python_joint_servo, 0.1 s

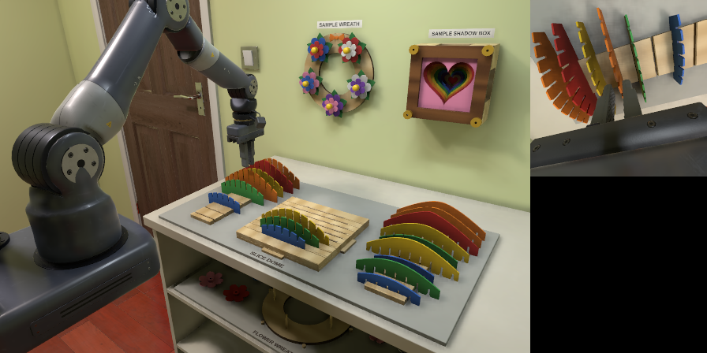R joints -8 55 67 0 58 98, 604 74 118, 0 0 -100, -100 0 0, 14. Torso joints 575. Base. Camera -189 -678 518, 70 61 -38, 64 -77 -5
arm.servo_j([-0.135, 0.953, 1.177, -0.003, 1.011, 1.703])
arm.gripper.move(0.014)
torso.move(0.575)
base.move(0.000, 0.000, 0.000)

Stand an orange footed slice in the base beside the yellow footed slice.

arm.servo_j([-0.134, 0.965, 1.178, -0.003, 0.999, 1.702])
